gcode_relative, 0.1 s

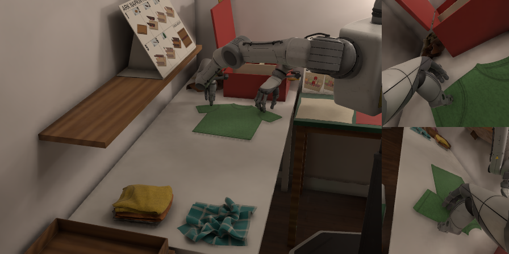R 590 -60 30, 0 7 -100, 5 100 7, 43, tips 14 21 134, 25 80 136, 6 81 136, -11 81 131. L 838 80 30, 0 0 -100, -76 64 0, 43, tips 14 -21 134, 25 -80 136, 6 -81 135, -11 -81 131. Base. Camera -706 1358 888, 72 -53 -45, -61 -79 -4

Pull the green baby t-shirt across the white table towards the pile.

T1 G91 G1 X0.2 Y0.3 Z0.0 A0.0 B0.0 C0.0 S43.4
T2 G91 G1 X-0.3 Y0.3 Z-0.1
